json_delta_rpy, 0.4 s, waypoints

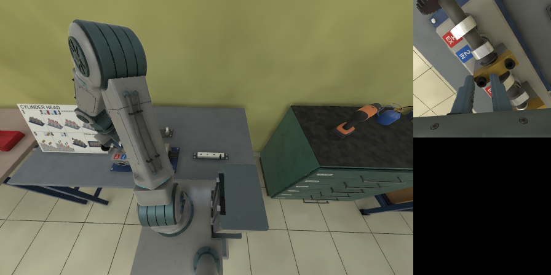R 350 -279 192, -1 0 -100, -51 -86 0, 21. Base. Head -89 54. Camera -74 77 766, 1 -58 -81, -100 -2 0

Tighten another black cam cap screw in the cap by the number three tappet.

{"arm": {"position": {"x": 0.2, "y": 0.3, "z": -0.6}, "rotation": {"roll": 0.0, "pitch": 0.0, "yaw": -0.3}, "grip": 0.00}, "base": {"forward": -0.1, "left": 0.0, "turn_left": 0.0}, "head": {"pan": 0.1, "tilt": 0.0}}
